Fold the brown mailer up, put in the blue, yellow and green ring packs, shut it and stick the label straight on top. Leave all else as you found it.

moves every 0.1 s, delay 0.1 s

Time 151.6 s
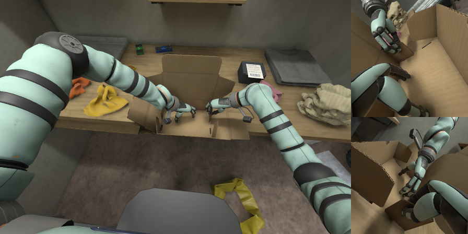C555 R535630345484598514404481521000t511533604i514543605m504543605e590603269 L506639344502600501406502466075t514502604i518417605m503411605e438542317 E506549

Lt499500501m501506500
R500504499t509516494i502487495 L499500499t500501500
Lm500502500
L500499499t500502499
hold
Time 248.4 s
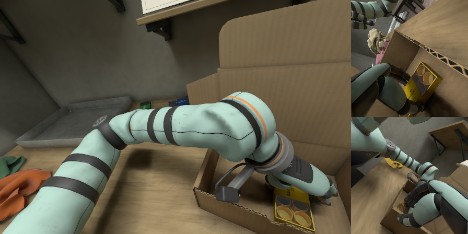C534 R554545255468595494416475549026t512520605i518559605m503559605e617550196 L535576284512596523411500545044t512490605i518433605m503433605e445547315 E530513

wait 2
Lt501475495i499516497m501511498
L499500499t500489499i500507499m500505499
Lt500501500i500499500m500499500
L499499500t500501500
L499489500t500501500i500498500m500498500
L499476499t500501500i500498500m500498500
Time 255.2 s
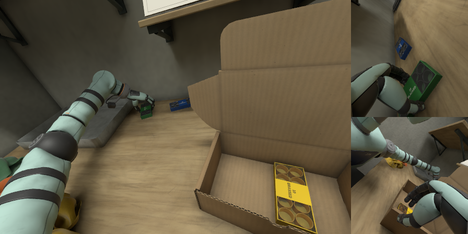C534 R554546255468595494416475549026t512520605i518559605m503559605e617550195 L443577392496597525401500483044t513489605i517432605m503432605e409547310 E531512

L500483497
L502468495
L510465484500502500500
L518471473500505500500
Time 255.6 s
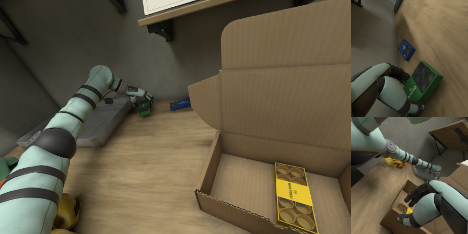C534 R554545255468595494416475549026t512520605i518559605m503559605e617550195 L444571391495597525401500483044t513489605i518432605m504432605e410544309 E531512

L524478464500506500500e481492490
L529482458500507499500
L530484455500508499500
L529484454499508499500
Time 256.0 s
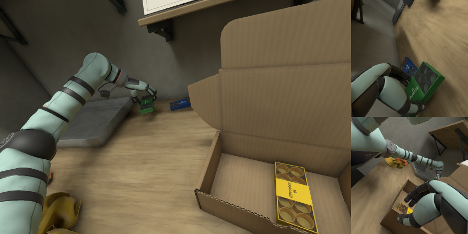C534 R554545255468595494416475549026t512520605i518559605m503559605e617550195 L454560377497596526400499492044t513489605i518433605m504432605e400539304 E531512

L528485453499508500500i499519496m500509498
L527486452499508499500
L525488451499507499500
L522490450499506499500t502470492i500518496m500514497
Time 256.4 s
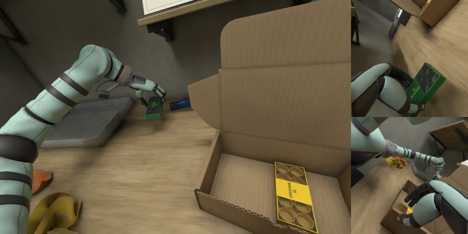C534 R554545255468595494416475549026t512520605i518559605m503559605e617550195 L468554355500596526400499504040t513487605i518435605m504433606e394535299 E531512

L520491449499506499500
L518493448499506500500
L516495447499506500500
L515496446499506499500t502472492
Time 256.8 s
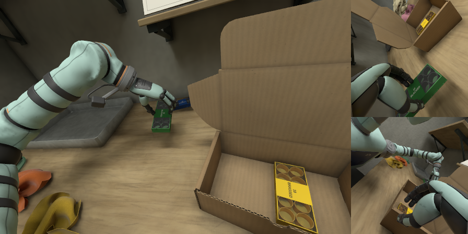C534 R554545255468595494416475549026t512520605i518559605m503559605e617550195 L475552335502596526401499512040t513486605i518435605m504433606e391532296 E531512

L515496446499506499500
L516497448499506500500t502474493i499518496m500514496e504495502
L521497454499507500500e514500512
L528497460499507499500i499517496
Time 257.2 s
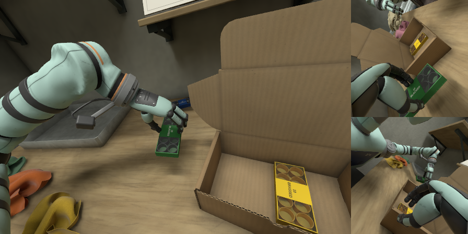C534 R554545255468595494416475549026t512520605i518559605m503559605e617550195 L482551313504596526402499520040t513486605i518435605m504433606e390529294 E531512

L535498468499508499500m500513496
L541499474499509500500
L547499480499510500500
L549500485499510499500
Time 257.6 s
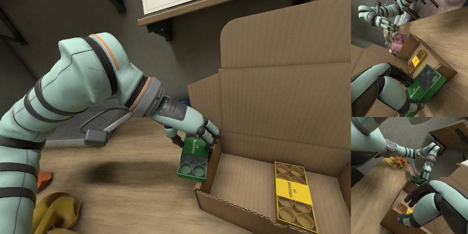C534 R554545255468595494416475549026t512520605i518559605m503559605e617550195 L497550298507597525405499531040t513486605i517435605m503433606e405532305 E531512

L543506488500508499500
L534514490500507499500
L523524493500505499500
L512532497
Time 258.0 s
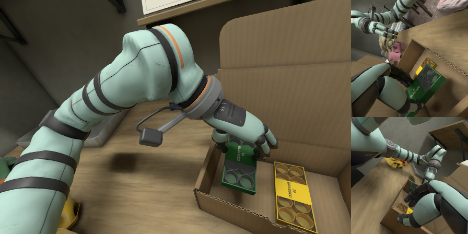C534 R554545255468595494416475549026t512520605i518559605m503559605e617550195 L516554293510597523410499543040t513486605i517435605m503433606e426535313 E531512

L504537499500501499500
L501537499
L499530499
L499520499
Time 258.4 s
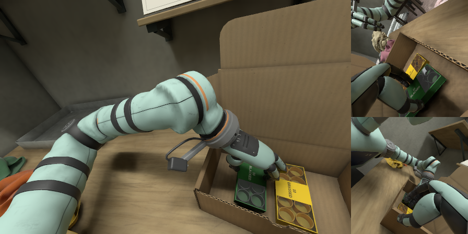C534 R554545255468595494416475549026t512520605i518559605m503559605e617550195 L520570292511597523411500545040t513486605i517435605m503433606e428545315 E531512

L499512499
Lt503478495i501516498m500500501
Lt503480495i502515498m500499501
Lt503481496i502514498m500498501
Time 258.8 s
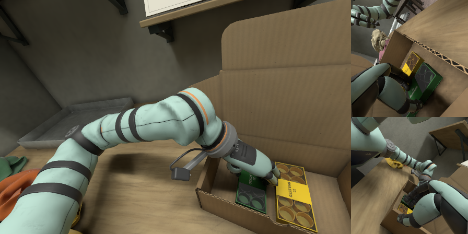C533 R554545256468595494416475549026t512520605i518559605m503559605e617551196 L520573293513597522411502545033t511485604i515433605m503445602e427549315 E531512

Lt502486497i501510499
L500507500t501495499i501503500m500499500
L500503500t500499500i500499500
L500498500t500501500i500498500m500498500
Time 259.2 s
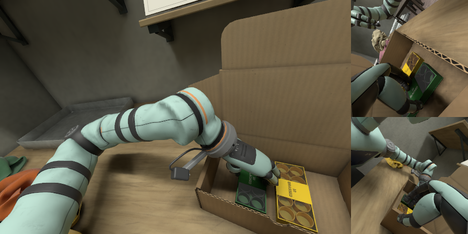C534 R554545256468595494416475549026t512520605i518559605m503559605e617551196 L520573293514597522411502545034t511486604i515433604m503445602e427549315 E531512

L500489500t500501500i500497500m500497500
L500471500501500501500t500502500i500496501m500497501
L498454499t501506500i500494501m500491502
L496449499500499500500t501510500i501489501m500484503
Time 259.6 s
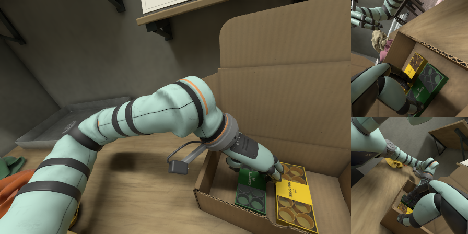C534 R554545255468595494416475549026t512520605i518559605m503559605e617550195 L520567292512597522411500545038t511488604i515431604m503443602e427544314 E531512

L493452501500497500500t501514500i502485500m500481502
L482463507499493499500t501513500i502487500m500482501
L470475512499489498500i502494500m500488500
L459485515499486498500t501504500i501500500
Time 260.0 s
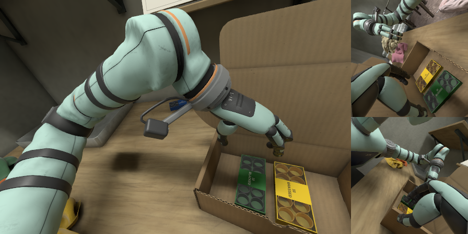C534 R554545255468594494416475549026t512520605i518559605m503559605e617550195 L514547295511597523408502538072t512502604i517414605m503422605e420531312 E531512

L453491517498483498500i501504500
L452495519497481498500i500503500
L454498520497481498500
L460501522498482498500
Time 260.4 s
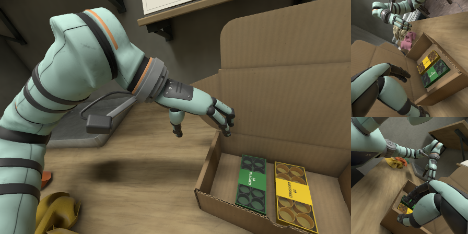C534 R554545255468595494416475549026t512520605i518559605m503559605e617550195 L497544301509597522401506516075t513505604i518417605m503418605e403529304 E531512

L466505524499482498500
L472509527499481497500
L478513529498481496500
L483518530499482496500
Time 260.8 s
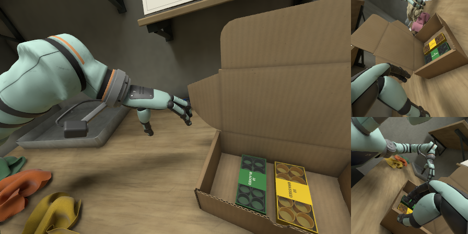C534 R554545255468595494416475549026t512520605i518559605m503559605e617550195 L481546313508597522401511488075t513505604i518417605m503417605e386526289 E531512

L488521532500482495500
L491522533500482495500
L492523533499482495500
L494522533499482495500
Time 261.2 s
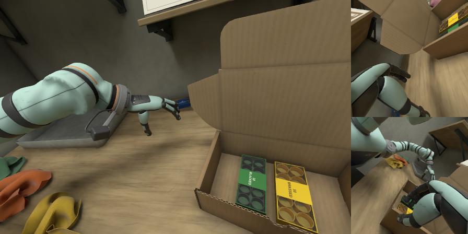C534 R554545255468595494416475549026t512520605i518559605m503559605e617550195 L476555327509597522409517461075t513505604i518417605m503417605e382524283 E531512

L495520533500482495500
L497516533500481496500
L499514532499481497500
L502511532499481497500
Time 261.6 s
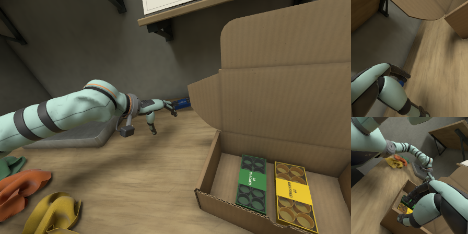C534 R554545255468595494416475549026t512520605i518559605m503559605e617550195 L473565342509597523425522437075t513505604i518417605m503417605e384528287 E531512

L504507532499482497500
L506504531499482497500e522517525
L507501530499481498500e525514524
L509497530498481499500
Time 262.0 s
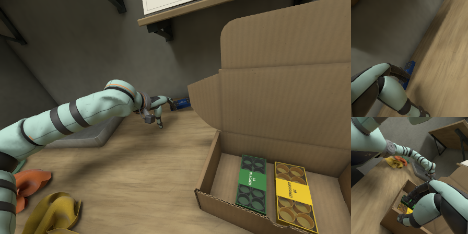C534 R554545255468595494416475549026t512520605i518559605m503559605e617550195 L474569357507597521447522418075t513505604i518417605m503417605e390536296 E531512

L511495530498481499500
L513492530498481499500
L515489529497481499500
L515488528497482500500
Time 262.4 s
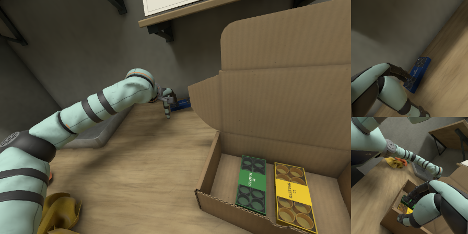C534 R554546255468595494416475549026t512520605i518559605m503559605e617550195 L478568371503598518473519406075t513505604i518417605m503417605e404540306 E531512

L515488528498482500500
L516488528498481500500
L515489526498482500500
L510493515499489500500
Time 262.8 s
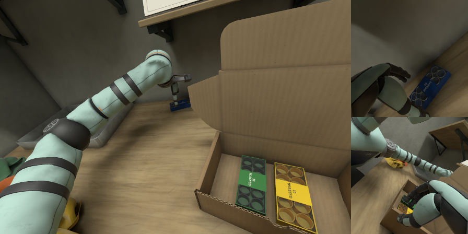C534 R554546255468595494416475549026t512520605i518559605m503559605e617550195 L484564384500599513501513401075t513505604i518417605m503417605e423541314 E531512

L504496503
hold
hold
hold
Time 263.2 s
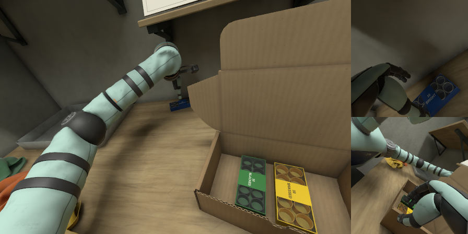C534 R554545255468595494416475549026t512520605i518559605m503559605e617550195 L486562388498599512510512401075t513505604i518417605m503417605e431540315 E531512

hold
L501498498
L501498497
L501498498
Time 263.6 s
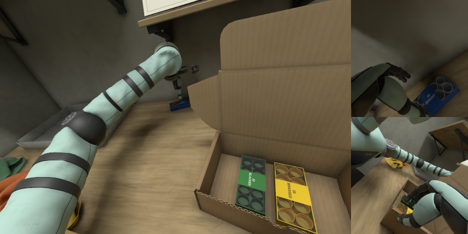C534 R554546255468595494416475549026t512520605i518559605m503559605e617550195 L486562388498599512510512401075t513505604i518417605m503417605e431540315 E531512

hold
hold
L501507499500499500500t500497500i500502500m500503500
L502515500500498500500t500495500i500505500m500505500
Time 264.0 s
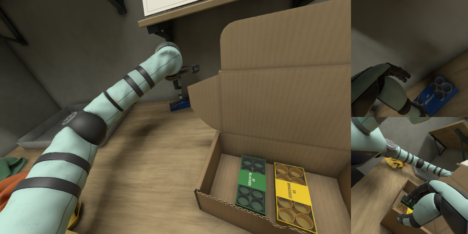C534 R554546255468595494416475549026t512520605i518559605m503559605e617550195 L487562388498599512510512401075t513505604i518417605m503417605e431540315 E531512

L502518501500498500500t500495500i500505500
L502517501500498500500t500496500m500502500
L501515500t500487501i500508501m500505500
L500514499t500499500i500501500m500501500
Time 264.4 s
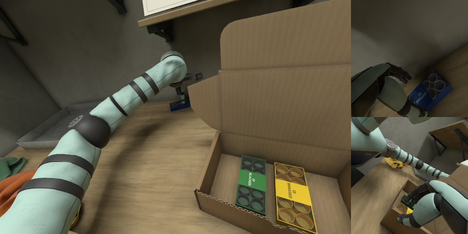C534 R554546255468595494416475549026t512520605i518559605m503559605e617550195 L488570389498599511513512402065t513499605i517422605m503422605e433543315 E531512

L500513499i500499500
L500511499
L499506498
L499502498t500502500
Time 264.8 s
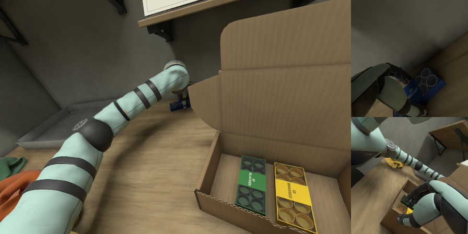C534 R554546255468595494416475549026t512520605i518559605m503559605e617550195 L488576389498599512513512402061t513497605i518423606m503423605e432546315 E531512

hold
Lt499504500
Lt499499500i500502500m500503500
Lt500493500i500507500m500509500
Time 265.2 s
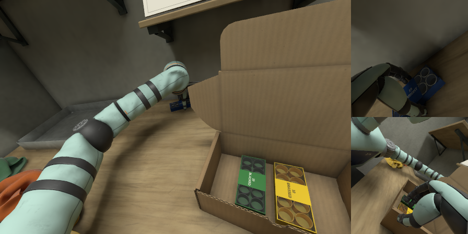C533 R554546255468595494416475549026t512520605i518559605m503559605e617550195 L488577389498599511513511402061t513496605i518423606m503423605e432547316 E531512

Lt500490500i500511500m500512500
Lt500490500i500511500m500512500
L499501500501499500500t500489500i500510500m500499500
Lt500502500i500505500
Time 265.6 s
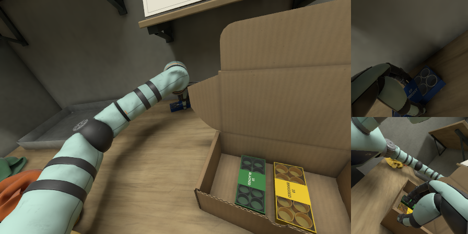C533 R554546255468595494416475549026t512520605i518559605m503559605e617551196 L488577389498599511513511402048t513494605i517433606m503434605e432547316 E531512

L499501500501500500500t501495500m500502500
Lt502483498i500510498m500508499
Lt503472495i500516496m500512497
Lt503470495i500517496m500510498
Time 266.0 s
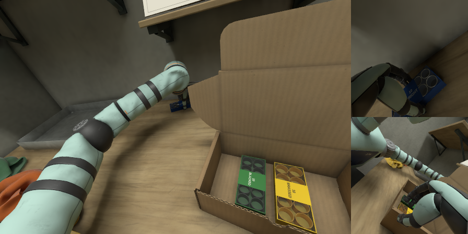C533 R554546255468595494416475549026t512520605i518559605m503559605e617550196 L488577389498599511514511402046t512493605i518435605m503434605e432547316 E531512

Lt503469494i499518496m500511498
Li499518496
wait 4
L498498500
L498485499
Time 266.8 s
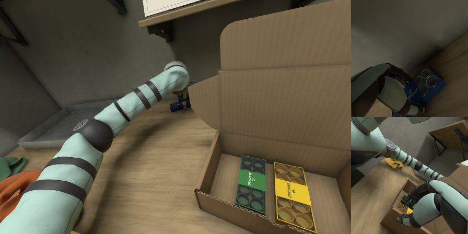C533 R554546255468595494416475549026t512520605i518559605m503559605e617550196 L488577389498599511514511402044t512493605i517436605m503435605e432547316 E531512

L498470496501501500500e501486500
L494466483501506500500e486484498
L489472470500511500500
L485479460500515500500
